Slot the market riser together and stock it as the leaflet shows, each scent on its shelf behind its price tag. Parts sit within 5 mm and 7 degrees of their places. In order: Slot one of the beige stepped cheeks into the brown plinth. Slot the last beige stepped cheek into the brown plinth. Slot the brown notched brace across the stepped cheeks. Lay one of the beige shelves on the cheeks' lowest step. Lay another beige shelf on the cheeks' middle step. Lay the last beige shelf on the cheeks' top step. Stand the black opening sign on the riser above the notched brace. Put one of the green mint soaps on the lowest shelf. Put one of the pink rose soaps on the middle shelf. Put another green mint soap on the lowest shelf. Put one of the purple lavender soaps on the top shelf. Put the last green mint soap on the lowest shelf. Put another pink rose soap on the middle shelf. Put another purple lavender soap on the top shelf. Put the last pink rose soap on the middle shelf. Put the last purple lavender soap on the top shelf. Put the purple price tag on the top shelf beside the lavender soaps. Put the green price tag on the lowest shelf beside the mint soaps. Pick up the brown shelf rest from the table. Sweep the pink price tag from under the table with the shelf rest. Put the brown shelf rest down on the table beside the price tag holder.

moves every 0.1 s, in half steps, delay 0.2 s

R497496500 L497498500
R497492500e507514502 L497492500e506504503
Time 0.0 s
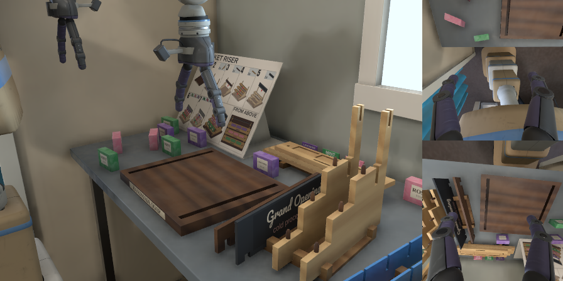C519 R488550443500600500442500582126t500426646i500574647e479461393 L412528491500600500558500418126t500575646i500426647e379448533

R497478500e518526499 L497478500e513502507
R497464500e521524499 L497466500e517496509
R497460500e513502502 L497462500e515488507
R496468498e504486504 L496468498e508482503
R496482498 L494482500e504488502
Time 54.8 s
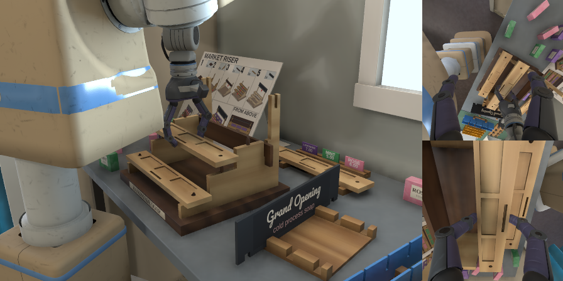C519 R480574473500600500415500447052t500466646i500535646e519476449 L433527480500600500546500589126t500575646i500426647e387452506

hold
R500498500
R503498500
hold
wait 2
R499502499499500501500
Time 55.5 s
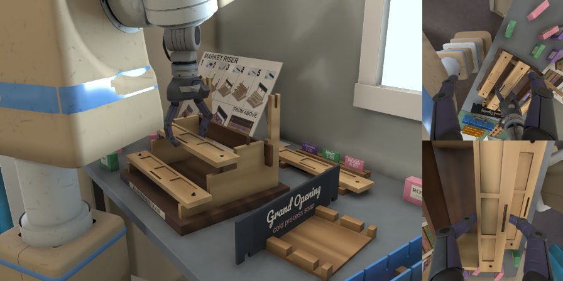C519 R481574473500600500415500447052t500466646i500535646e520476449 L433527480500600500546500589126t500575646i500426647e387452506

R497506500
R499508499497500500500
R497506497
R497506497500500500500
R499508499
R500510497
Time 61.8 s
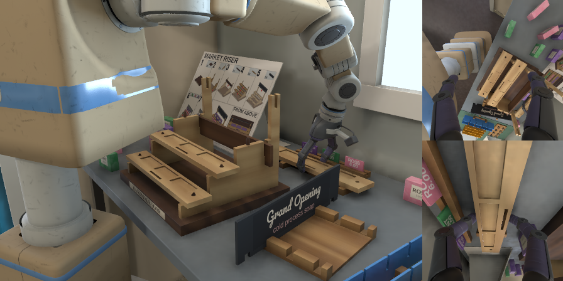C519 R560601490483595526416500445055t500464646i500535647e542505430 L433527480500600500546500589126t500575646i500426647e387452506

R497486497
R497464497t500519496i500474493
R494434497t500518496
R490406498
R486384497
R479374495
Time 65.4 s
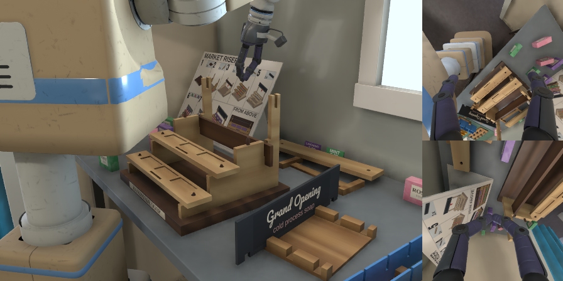C519 R517546518477595521434500425000t500492646i500505647e543470450 L415527482500600500520500598126t500575646i500426647e364452494

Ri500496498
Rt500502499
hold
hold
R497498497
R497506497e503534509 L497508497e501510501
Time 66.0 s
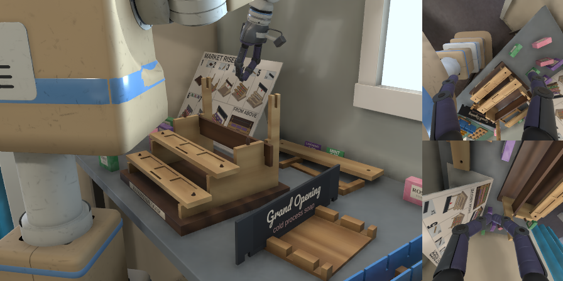C519 R517546518477595521434500425000t500492646i500505646e543470450 L415527482500600500520500598126t500575646i500426647e364452494

R497520497e505568514 L497520497e501524501
R499528499e504580516 L497526500e500532500
R499520499e498568516 L497520500e500524500
Re497546514
hold
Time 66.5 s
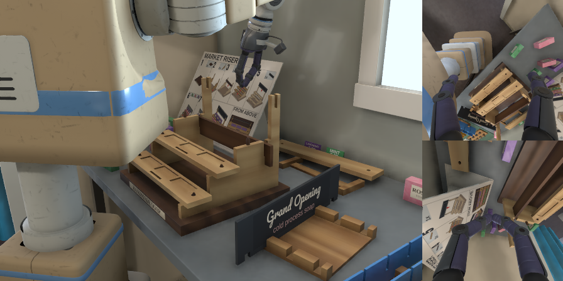C519 R517551518476595521434500425000t500492646i500505646e545482451 L415532482500600500520500598126t500575646i500426647e364456494

Rt500502498 L496498496
hold
hold
R503500494t500501500i500498499
R512504489t500490501i500511501
R520514486500502500500t500479502i500529502e512500486
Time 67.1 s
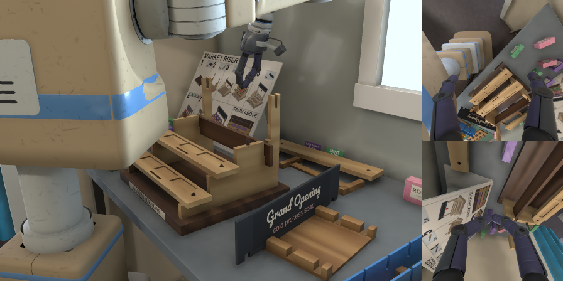C519 R517552518476595521434500425000t500491645i500505646e545488453 L415532482500600500520500598126t500575646i500426647e363458494

R526524486501504501500t500469501i500535501e513496482
R534534487501504501500t500473500i500530500e515502480
R543542490503506500500e515506480
R550550497503506500500t500493499
R552552505501508501500
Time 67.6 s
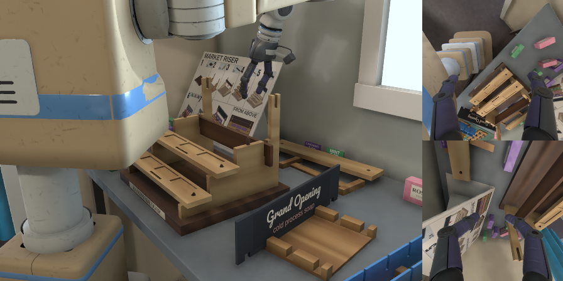C519 R524558516476595521432500426056t500463647i500535648e549488448 L415532481500600500520500598126t500575646i500426647e364458494

R553552512501508501500
R553554515503508500500t500501500i500499499
R552552519503508500500
R549550522503508500500
R541550522503508500500
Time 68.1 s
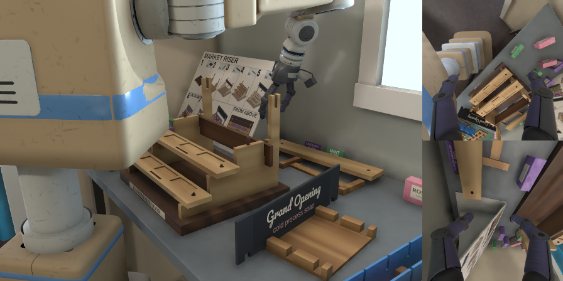C519 R539573518476594524428499431070t500456646i500543647e549494448 L415532482500600500520500598126t500575646i500426647e363458494

R534552520503508500500
R525548515503506500500
R515542510501504499500
R507536504
R500526500
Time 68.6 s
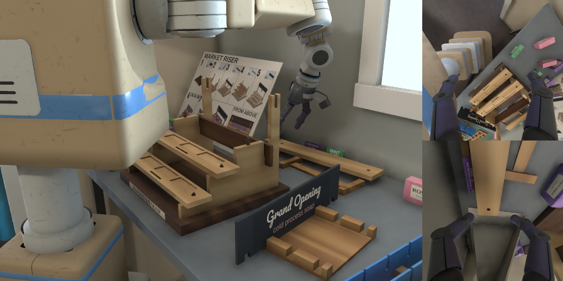C519 R550588524476593527423499436068t500457646i500542646e541504458 L415532482500600500520500598126t500575646i500426647e363458494

R497514497
hold
hold
hold
hold
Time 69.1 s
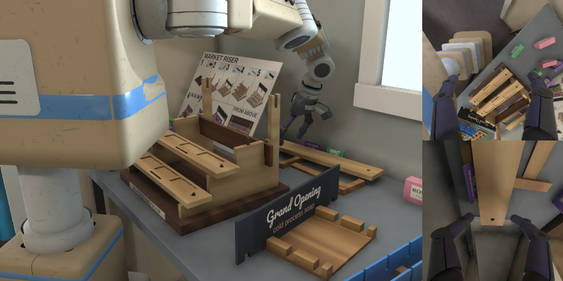C519 R552594525477593527423500436068t500457646i500542646e536510462 L415532481500600500520500598126t500575646i500426647e363458494

hold
hold
R493494496
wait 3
R496508493
R496518493
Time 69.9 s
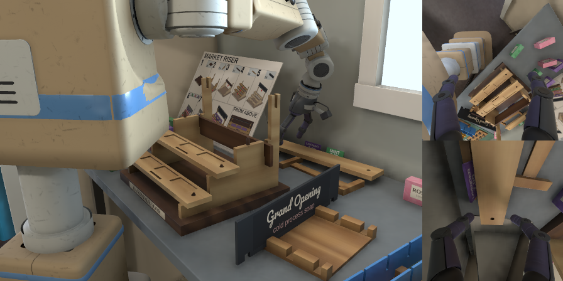C519 R552594525477593527423500436068t500457646i500542646e536509461 L415532482500600500520500598126t500575646i500426647e363458494

R496522493
R496518496
R496512496
R496506496501502499500
R496500496
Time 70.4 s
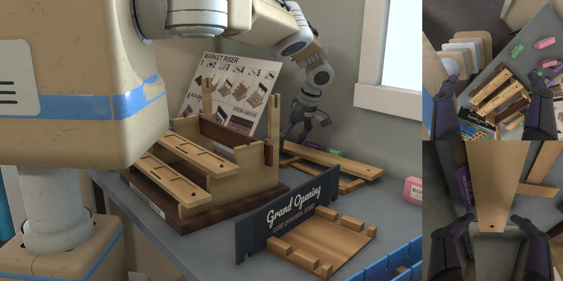C519 R552600525477594527423499436068t500457646i500542646e534513462 L415532482500600500520500598126t500575646i500426647e363458494

hold
hold
R496496496t500505500i500495500
hold
Rt500505500i500495500
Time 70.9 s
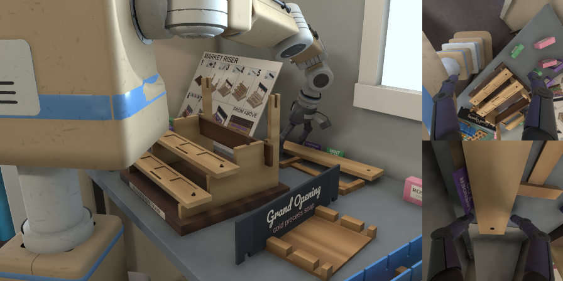C519 R552601525478593528422500437068t500457646i500542646e534514462 L415532482500600500520500598126t500575646i500426647e363458494

Rt500505500i500495500
Rt500505500i500495500
Rt500505500i500495500
Rt500502500i500497500
Rt500506499i500491499
R494492494t500510498i500484497
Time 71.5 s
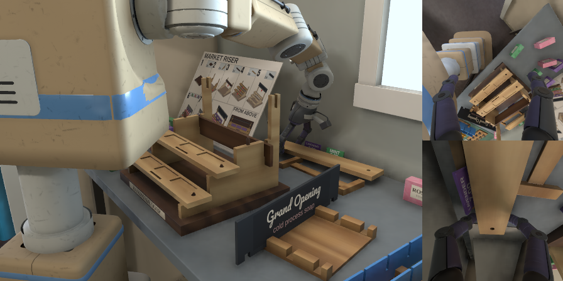C519 R552601525478593528422500437055t500464646i500536647e533514462 L415532482500600500520500598126t500575646i500426647e363458494

R494486494t500512497i500482496
R496478493501500501500t500513497i500482496
R496472493
R497464491
R496458490
R497452489
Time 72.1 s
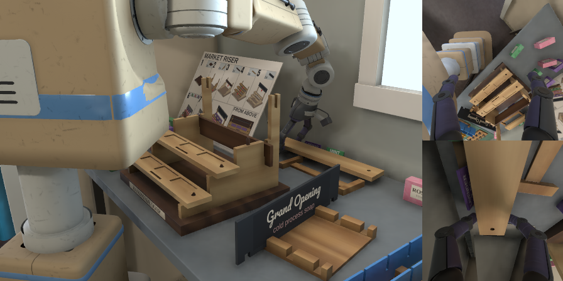C519 R552598525477593528422500437053t500466646i500535646e536512461 L415532482500600500520500598126t500575646i500426647e363458494

R499452487
R500452486
R502452484
R505450485
R507450482
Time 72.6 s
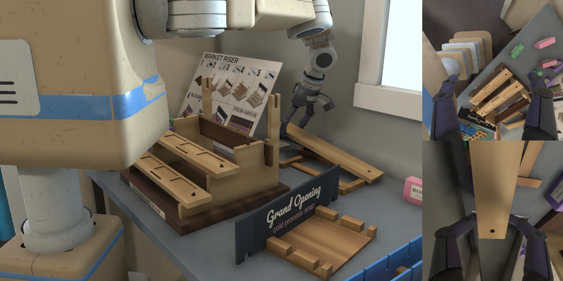C519 R553586523477593528422500437053t500466646i500535646e543503456 L415532482500600500520500598126t500575646i500426647e363458494

R506458483496498498500
R503468486494498497500
R497480491
hold
hold
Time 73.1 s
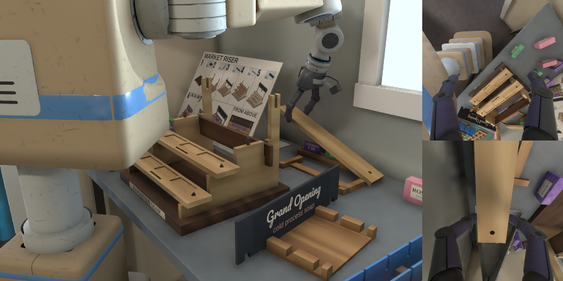C519 R556576520478594526423500437053t500466646i500535646e545496454 L415532481500600500520500598126t500575646i500426647e363458494

hold
hold
hold
R494498497
hold
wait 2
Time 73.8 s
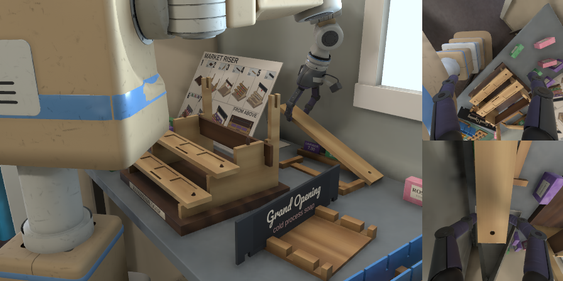C519 R556575520478594526423500436053t500466646i500535646e545496453 L415532482500600500520500598126t500575646i500426647e363458494

R500486492497500497500
R505476487496500496500
R505468482494500494500
R506462477496500493500
R508454473496500490500
R508452468495500489500
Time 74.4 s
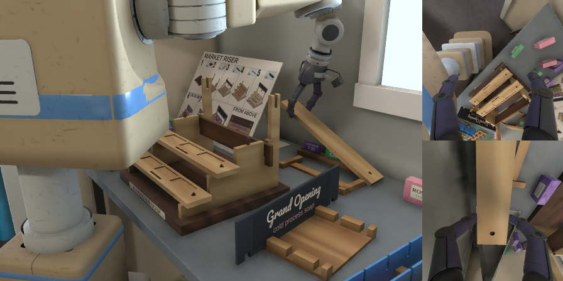C519 R557572518481595524423500436053t500466646i500535646e545493453 L415532482500600500520500598126t500575646i500426647e363458494

R506452463495500489500e513462473
R505454462495500489500e512460472
R504458460493500487500e508466476
R502464465495502486500e505472482
R501472472495502489500e500478489
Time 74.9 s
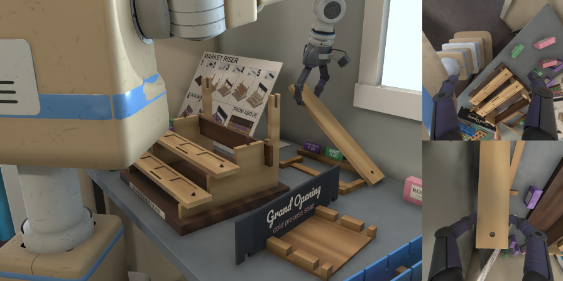C519 R560560510490597520423506436053t500466646i500535646e550484445 L415532481500600500520500598126t500575646i500426647e363457494

R499478479496500493500e499484493
R499488487
R497494494499500499500
hold
hold
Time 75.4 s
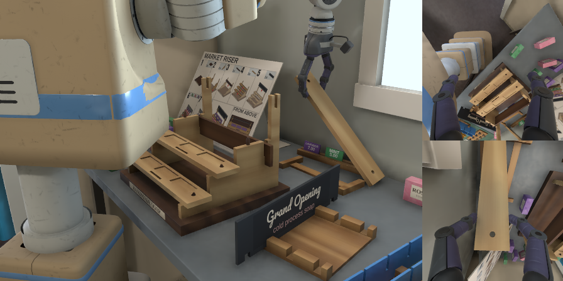C519 R562554504499599517423510437053t500466646i500535646e552478440 L415532482500600500520500598126t500575646i500426647e363458494

L497498497
hold
R497496500
hold
hold
hold
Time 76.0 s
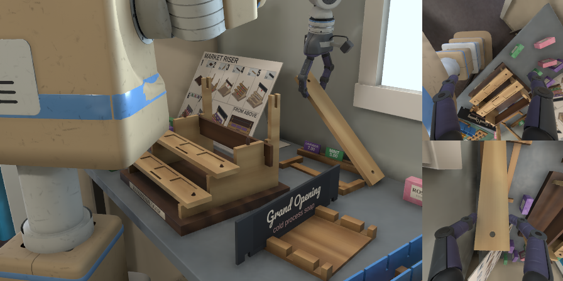C519 R562554504499599516423510437053t500466646i500535646e551478440 L415532481500600500520500598126t500575646i500426647e363458494

hold
L497494497
R497498497e498496504 L497488497e503492500
Re500492506 L497482497e503484500
Re500490506 L497478497e503480500
Re500488506 L496476498e501478501
Re500486506 L496472498e501474501
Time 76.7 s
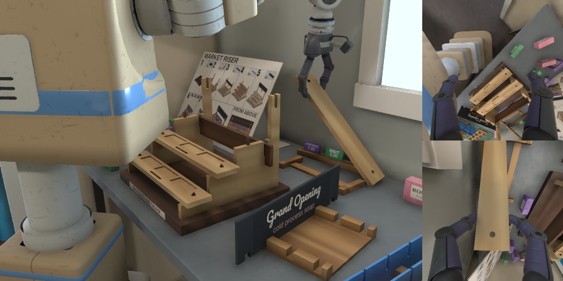C519 R562554504499599516423510437053t500466646i500535646e551477440 L415530481500600500520500598126t500575646i500426647e363455494

Re500486506 L497468497e501470499
Re500484506 L497464497e501468499
Re500482508 L497460497e503464500
Re500480508 L497458497e503460500
Re500480508 L496456498e503458500
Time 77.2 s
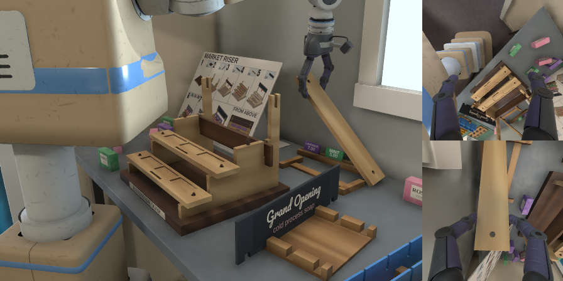C519 R562554504499599516423510437053t500466646i500535646e552473440 L415522481500600500520500598126t500575646i500426647e363448494

Re500480508 L496456498e503458500
Re497480508 L497456497e503458500
Re496480510 L497454497e503458500
Re496480510 L497454497e503458500
Re496480510 L497456497e503460500
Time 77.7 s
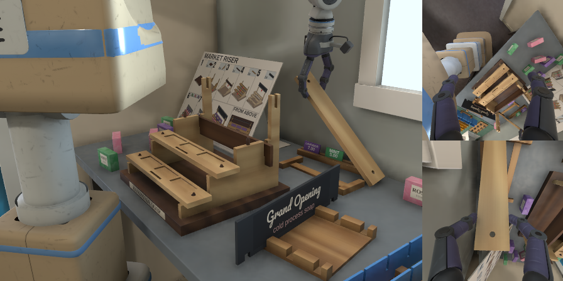C519 R562554504499599516423510437053t500466646i500535646e552467442 L415511481500600500520500598126t500575646i500426647e363436494

Re494482511 L497458497e503460500
Re494484511 L496460498e503464500
Re494484511 L496462498e503466500
R497494497e496486510 L497466497e503468500
Re494488508 L497470497e503472500
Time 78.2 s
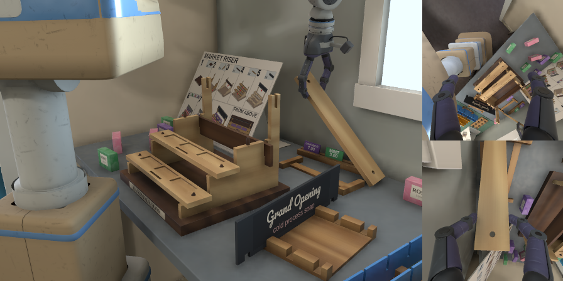C519 R562554504499599516423510437053t500466646i500535646e552462443 L415499481500600500520500598126t500575646i500426647e363425494

Re494492508 L497474497e503478500
Re494494508 L497478497e503482500
L496482498e503486500
R497494497 L496488498e503492500
hold
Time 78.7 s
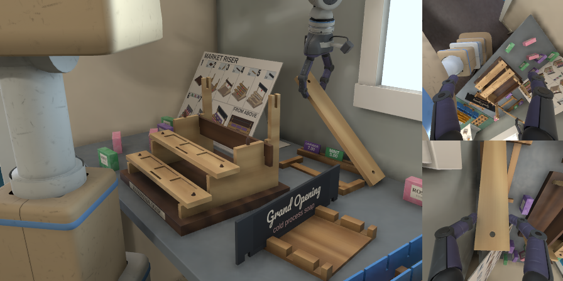C519 R562554504499599516423510437053t500466646i500535646e551458445 L415492481500600500520500598126t500575646i500426647e363417494

hold
R497486489499500496500
R499478479499500493500
R501474469497500489500
R502472462496502487500
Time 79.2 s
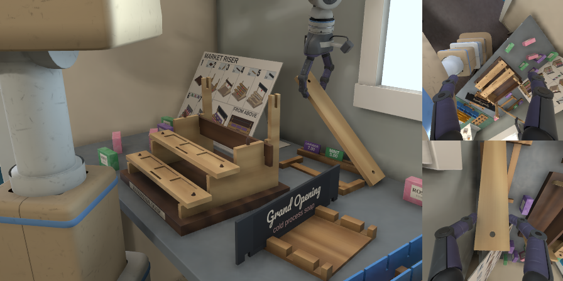C519 R562553503500599516423510437053t500466646i500535646e551457444 L415491482500600500520500598126t500575646i500426647e363416494

R505470459496502487500
R507470458495502489500
R508474456496502490500
R508476456497500491500
R512476455499500493500
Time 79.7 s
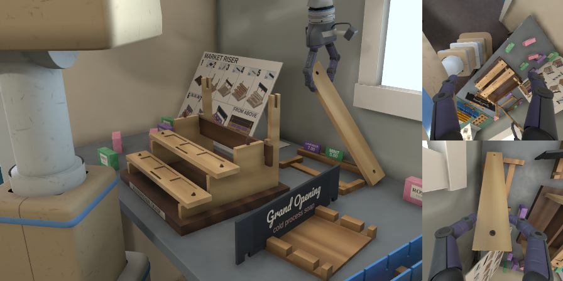C519 R564547494511599513424517437053t500466646i500535646e556452436 L415491482500600500520500598126t500575646i500426647e363416494

R515476458
R518480458500500497500
R519482459
R521482461496502496500
R523482461494502494500
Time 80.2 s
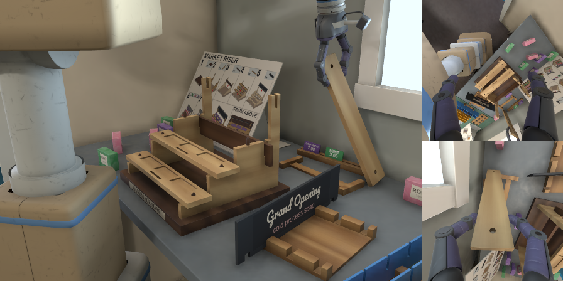C519 R569542482516598513425521438053t500466646i500535646e560451424 L415491482500600500520500598126t500575646i500426647e363416494

R525484462490502493500
R526486461487504490500
R525488462487504490500
R525490462487504490500
R522492465489504491500
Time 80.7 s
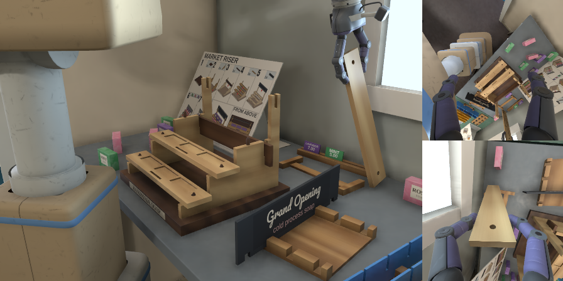C519 R576538472522597506425521438053t500466646i500535646e561451418 L415491482500600500520500598126t500575646i500426647e363416494

R518490472492502491500
R509480483494500494500e498490504
R499470496e497484508
R490466507500502500500
R484468515501502504500
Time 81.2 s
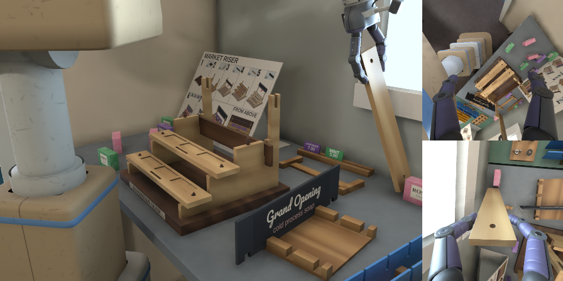C519 R582536464529596497425521438053t500466646i500535646e561450417 L415491482500600500520500598126t500575646i500426647e363416494

R474478528503502509500
R467490540504502510500
R464496543505502511500
R464496543507502513500
R464494543507502513500
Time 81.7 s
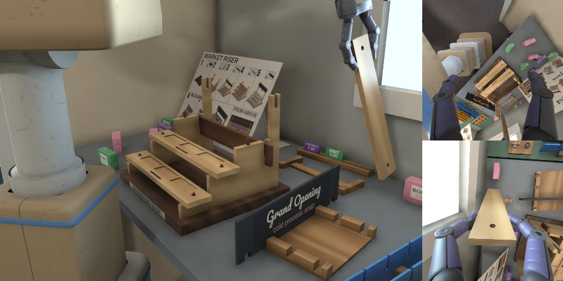C519 R577531471523597499423518439053t500466646i500535646e560447422 L415491482500600500520500598126t500575646i500426647e363416494

R462494542505502511500
R464494543505502511500
R464496543507502513500
R462496544507504513500
R462496542505504511500
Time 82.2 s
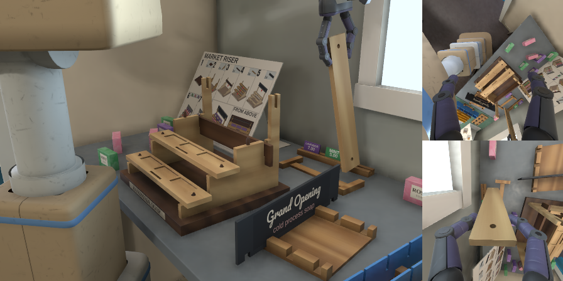C519 R568530483512599503420512442053t500466646i500535646e557446430 L415491482500600500520500598126t500575646i500426647e363416494

R462494542505502511500
R464494543507502513500
R467496540507502513500
R467496538505502511500
R473494529503502509500
